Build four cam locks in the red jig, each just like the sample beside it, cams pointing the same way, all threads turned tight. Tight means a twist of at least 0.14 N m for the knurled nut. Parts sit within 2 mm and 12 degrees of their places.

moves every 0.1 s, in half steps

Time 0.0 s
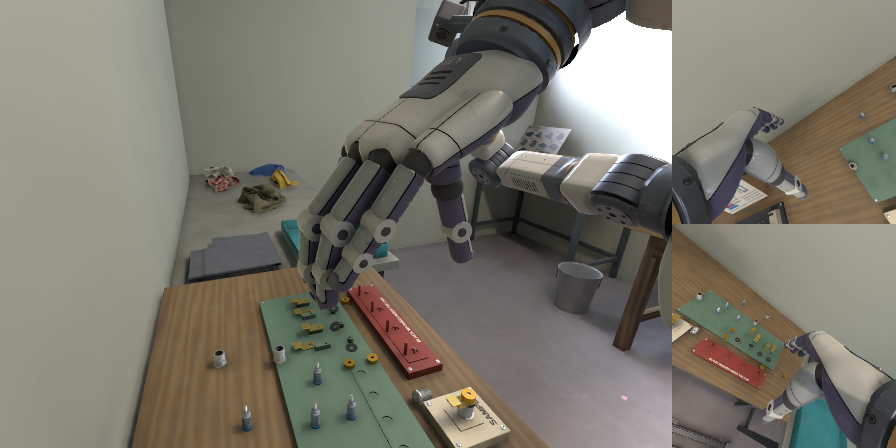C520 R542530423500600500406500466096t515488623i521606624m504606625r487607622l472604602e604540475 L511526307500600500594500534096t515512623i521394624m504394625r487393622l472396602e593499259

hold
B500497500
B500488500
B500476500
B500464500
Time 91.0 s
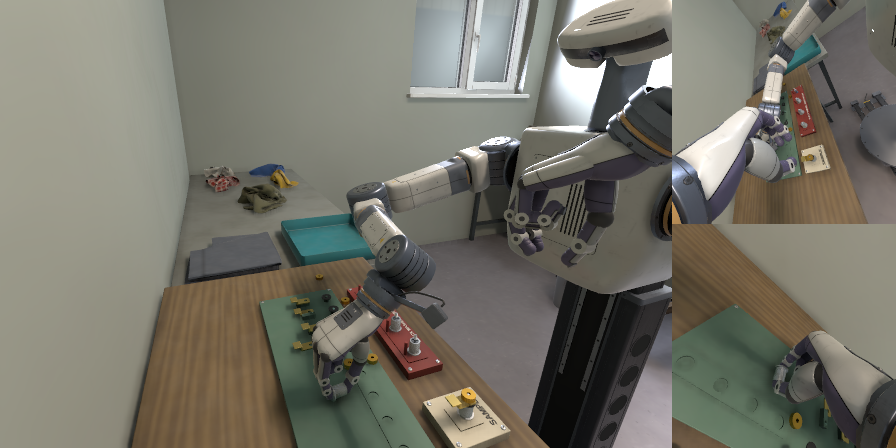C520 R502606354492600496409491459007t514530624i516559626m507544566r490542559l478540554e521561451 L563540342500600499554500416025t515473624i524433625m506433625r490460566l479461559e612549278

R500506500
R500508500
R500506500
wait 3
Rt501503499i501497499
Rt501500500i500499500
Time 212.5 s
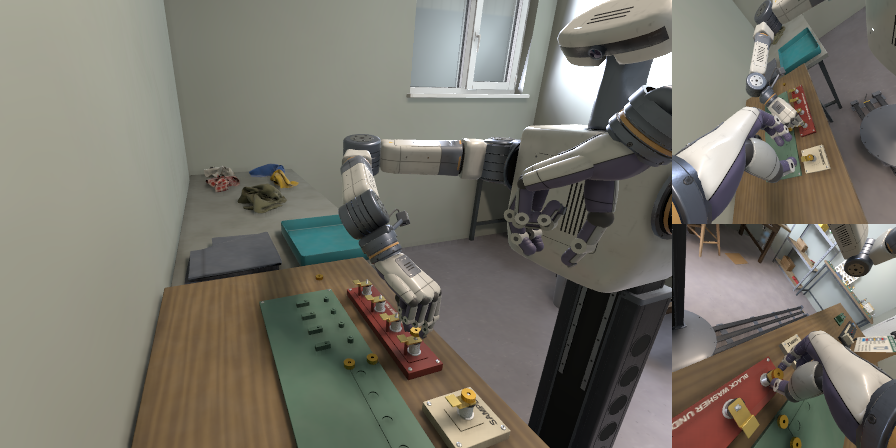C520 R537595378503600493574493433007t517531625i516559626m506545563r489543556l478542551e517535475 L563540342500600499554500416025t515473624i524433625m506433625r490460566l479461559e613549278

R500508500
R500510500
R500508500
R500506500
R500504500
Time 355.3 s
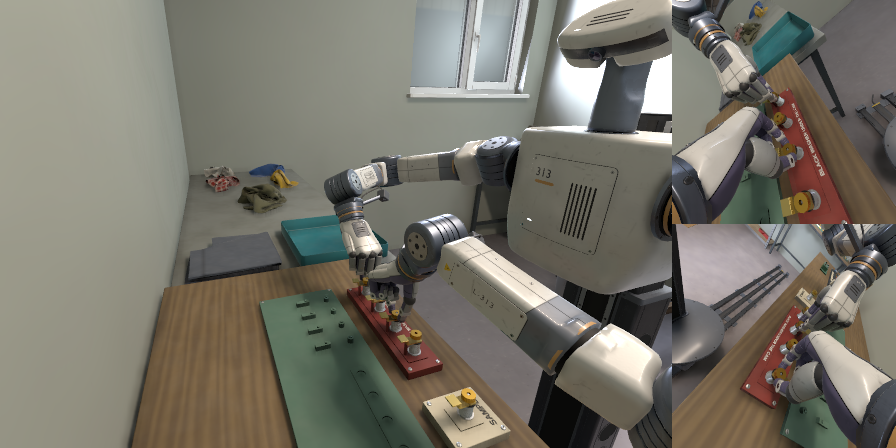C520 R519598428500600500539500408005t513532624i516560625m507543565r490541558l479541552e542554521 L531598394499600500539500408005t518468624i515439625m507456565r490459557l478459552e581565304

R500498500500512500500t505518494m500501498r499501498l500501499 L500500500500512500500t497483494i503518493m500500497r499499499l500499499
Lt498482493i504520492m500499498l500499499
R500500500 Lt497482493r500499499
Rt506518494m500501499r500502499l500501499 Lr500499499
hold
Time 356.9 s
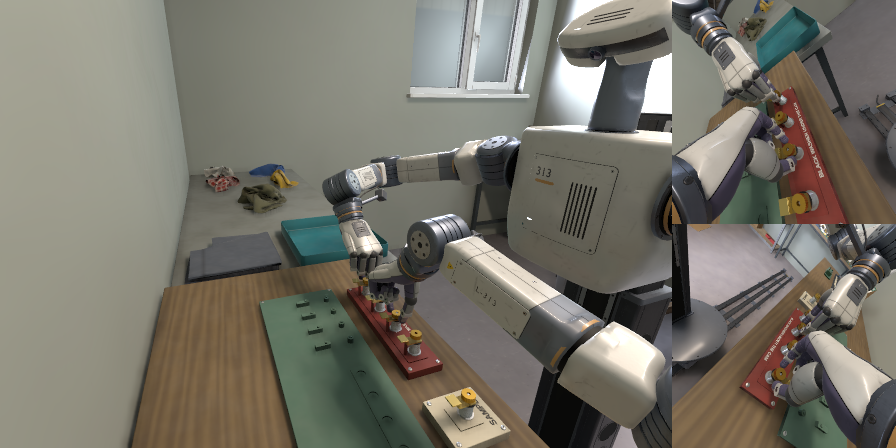C520 R519598428500600500544500410013t514527624i515566625m506543569r490540561l478540555e541554520 L530598394499600500545500410013t516472624i516434625m507456569r490458561l478460556e581564303

Ri500496500
R499500502500502500500i500495500r500500503 L502500501500502500500i500505500
R499500502500508500500t500503500i500495500 L502500501500506500500t500497501i501505500
R500500500500512500500t500499500i500499499 L500500500500512500500t500501500i500502499
R500500500500520500500t501507498i502492497m500500498r500501499l501501499 L500500500500520500500t501493498i501509497m500500499r500500499l500500499
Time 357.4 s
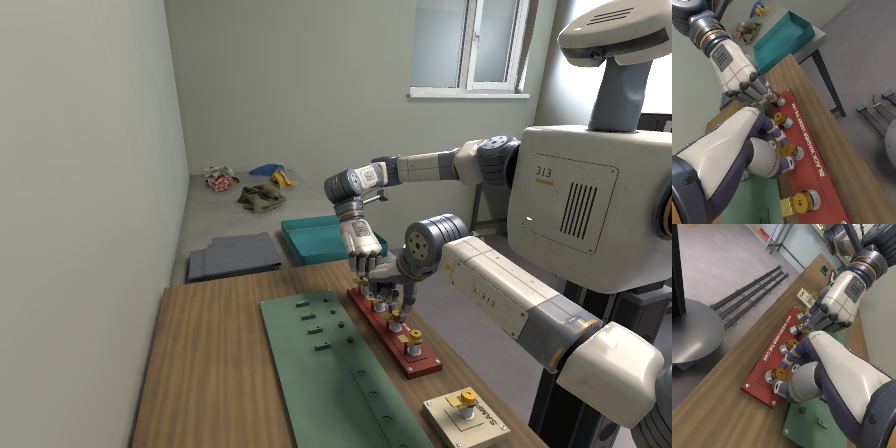C520 R519598428500600500539500408007t515530624i515561625m506543575r490540566l478539560e542554521 L531598395499600500539500408008t515470624i515438625m506457574r490460566l479461560e581564303

R500500500500526500500t502514496i503485495m500500497r500500497l501500497 L500500500501526498500t502485495i503515494m500500497r500500497l501500497
R500500500500530500500t502519494i503483494l501500497 L500500500501530498500t502481493i503518493
R500500500500530500500m500500497r500500497l501500497 L502500501500530500500t501482494m500500497r500500497
R500500500500530500500t503519494i502483494m500500497r500500497l501500497 L502498501500530500500t501485495i503516494m500500497r500500497l501500498
R502500501500530500500m500500497r500500497 L502498501500530500500t501484495i503518494m500500497l500500498
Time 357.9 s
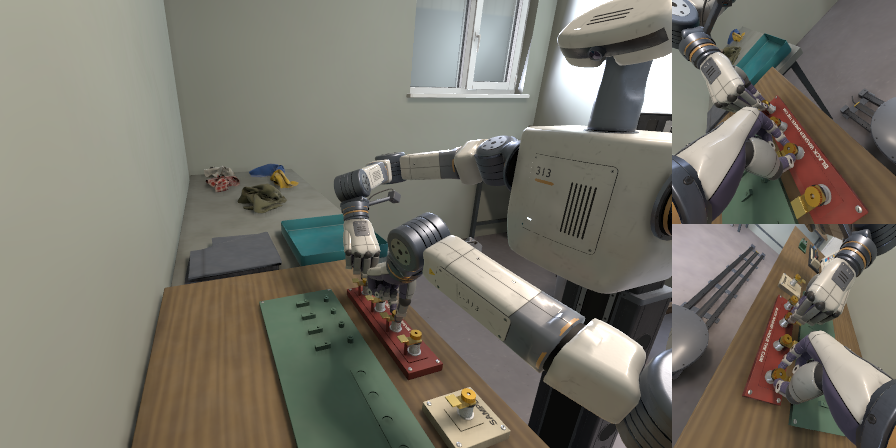C520 R519598428500600500515500401005t513532624i517560625m506543570r490540562l479539555e545552525 L530598394500600500515500401004t516467623i516440625m506457569r490460562l479461556e579564305

R500500500499530502500t505519494m500500497r500500497l500500498 L502500501498532499500i503518493m500500497r500500497l500500498
R500500500499530502500i502483493m500500497r500500497l500500498 L504500501498532499500m500500497r500500497l500500498
R500500500500528500500 L504500501500528500500i503519493m500500497l500499498
R500500500500526500500t508519494m500500497r500501498l500501498 L504500501501526498500
R499500502500524500500 L504500499501524498500t498484494m500500497r500499498l500499498
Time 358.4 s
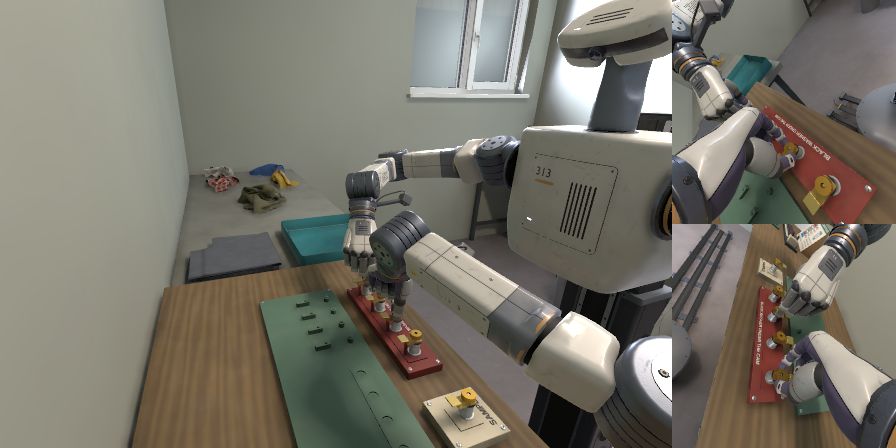C520 R519598428500600500491500400005t511532624i517559625m506544566r490540558l479540552e548551528 L530598395500600500491500400004t518467624i515439625m506456565r490460558l479460553e576564309

R499498502500520500500e506488508 L504500501498520499500
R499500502500512500500t510519494i502484494m500501498r499501499l500501499 L504500499500512500500
L502500501500506500500m500499499r499499499l500499499
R500500500
Rt511520493m500501499r500501499l500501500
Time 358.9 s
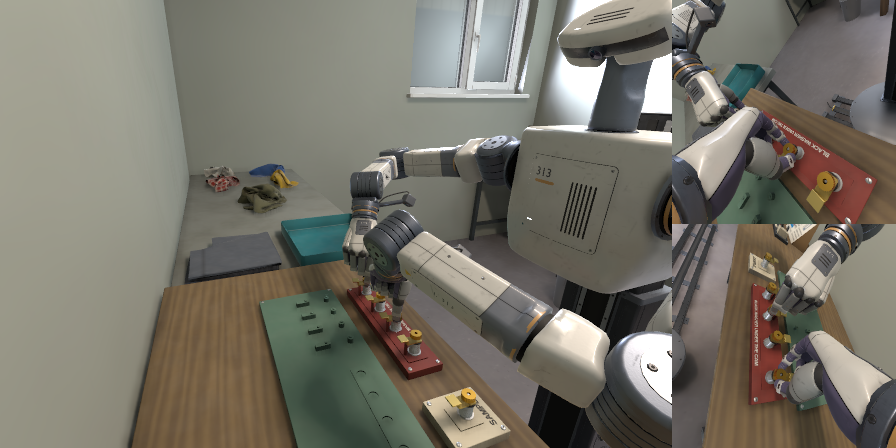C520 R519598428500600500484500401005t512532624i517559625m506545563r490541557l478541551e549549529 L530598395500600500483500401005t516467623i515440625m506456563r490459556l478459551e575564311

Rt510519493i502485494 Lt499484495i503518493m500499500r500499500
Rt505509498i501492498 L502500501498498499500t499492498i501509497
R500500500500498500500t499500500i499500500m500499501r500499500l500499500 L502500501498496499500t500501500i500499500m500501500r500501500
R500500500500476500500t500497500i500502500 L502500499500476500500t500502500i500497500m500501500r500501500
R499500502500446500500t500496500i499504500 L501500498500448500500t500503500i500496500
R498500501500426500500i500503500 L501500498500426500500
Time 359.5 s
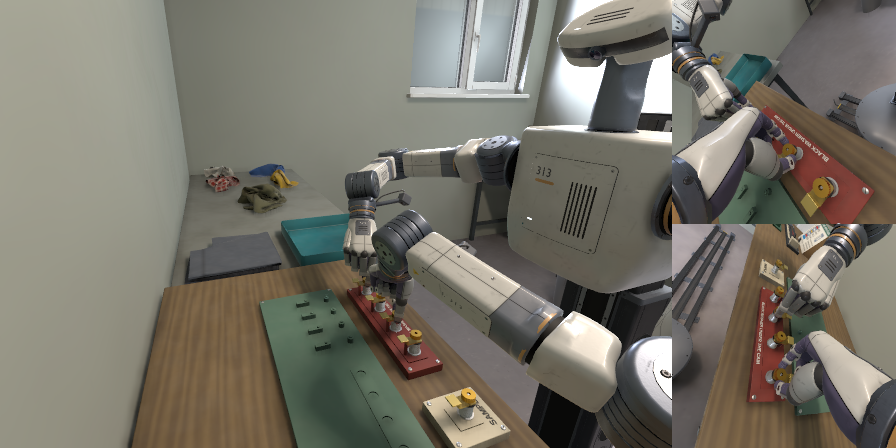C520 R519598428500600500501500400009t511529624i517562625m506544564r490541556l478541551e547550527 L531598395500600499500499400009t516470624i515436625m506456563r490459556l478459551e577564308

R498500499500418500500 L500500500500416500500
R501500498500416500500t501499500i500501500m500500501r500500502l501500501 L500500500501416502500i500498500m500501504r500500502l500501503
R500500500500416500500t502499500i499502500m500499505l501498503 L500500500501416502500t499501500m500501507r500501506
R500500500500436500500t503499501m500500506r500499506l501499505 L500498500502436501500t499502500r500500505l501502506
R500500500500466500500m500500503r500499504l500499503 L500498500502466501500r500500503
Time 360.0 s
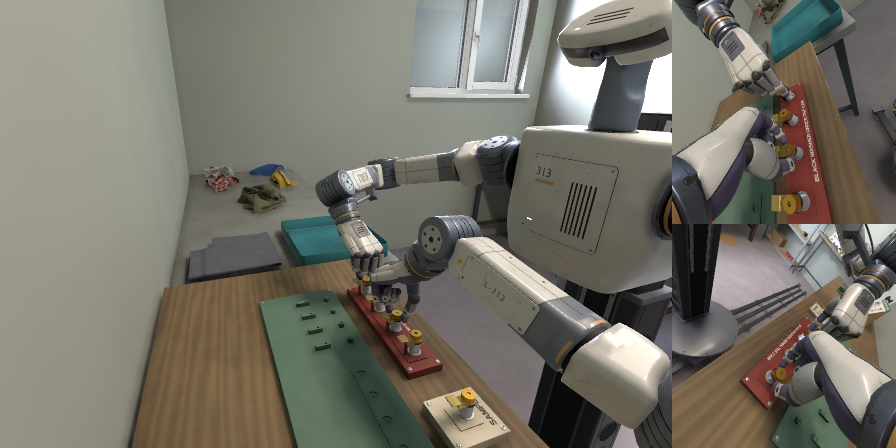C520 R519598428500600500563499422013t513527624i516566625m506543568r490540559l479539554e538556516 L531598394499600500563500422012t515472624i515433625m506457569r490460561l478460555e582565303

Rt502500500m500499504l500500502 L500500500500490500500m500500502r500500502l500500503e498494499
Rm500499504r500500502l500500502 Lm500500502r500500502l500500502
Rt501500500r500500502 Lm500500502r500500502
Rm500500502r500500502 Lt500497500i500504500m500499504r500500503l501501502
Rm500501502r500500502l501500502
